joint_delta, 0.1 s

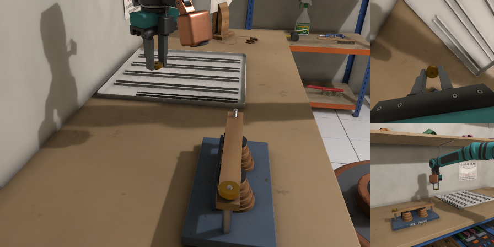R joints -15 16 81 0 82 -133, 800 196 943, 1 0 -100, -53 -85 0, 29. Camera 589 958 1213, 16 -86 -48, -98 -18 1

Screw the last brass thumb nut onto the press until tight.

R451451565501484314491
